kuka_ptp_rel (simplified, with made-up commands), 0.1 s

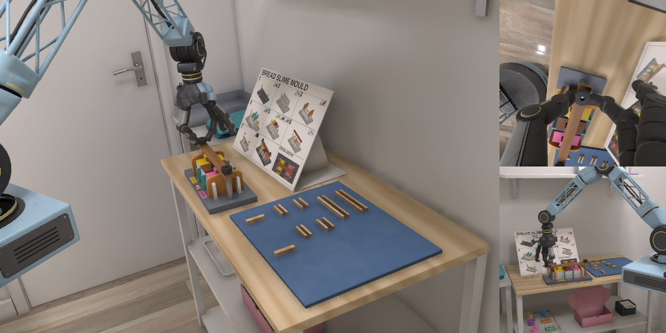R joints 4 42 18 95 -17 45 41, 768 101 127, 0 0 -100, 94 -35 0, 23, tips 0 -25 176, 30 95 176, 0 21 178, -30 95 176. Torso joints 495. Camera -215 -858 633, 71 57 -42, 58 -81 -11

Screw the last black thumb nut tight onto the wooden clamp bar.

PTP_REL {A1 -2.15, A2 -0.37, A3 -2.89, A4 0.15, A5 2.46, A6 -0.37, A7 8.74}
GRIP(8.4)
